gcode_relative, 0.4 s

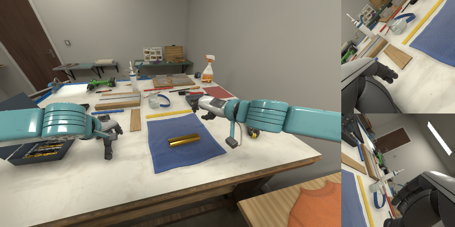R 541 -118 172, 60 9 -79, 53 70 48, 26, tips 15 26 125, 21 68 125, 4 67 125. L 458 215 89, 0 0 -100, -100 -7 0, 96, tips 15 13 123, 21 -106 124, 4 -106 125. Base. Head 0 35. Camera 164 0 438, 82 0 -58, 0 -100 0

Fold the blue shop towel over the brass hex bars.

T1 G91 G1 X-32.1 Y-45.4 Z-60.8 A0.1 B23.3 C-17.9 S25.8
